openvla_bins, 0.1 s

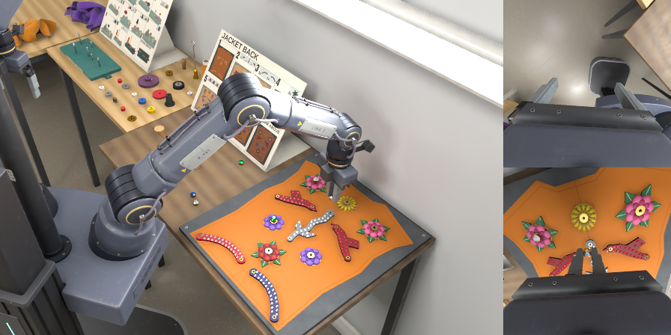R 223 74 1402, 0 74 68, 48 59 -64, 16. L -667 -222 1465, 0 74 67, 96 20 -21, 110. Base. Camera 1086, 0 -74 -68

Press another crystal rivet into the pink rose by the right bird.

145 136 121 128 128 128 0 128 128 128 128 128 128 255 128 128 128
